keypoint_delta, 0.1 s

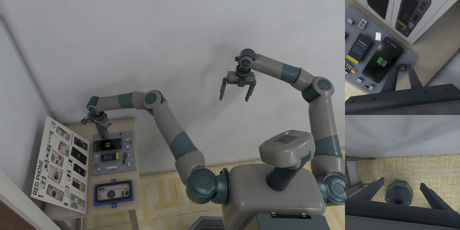R 371 936 933, 0 100 0, 100 0 -2, 128. L -355 1200 860, -1 100 0, -82 -1 57, 32. Base. Camera 1225, 3 76 65, 100 -4 0

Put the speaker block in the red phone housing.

L500505500500499501500499501 B500500500
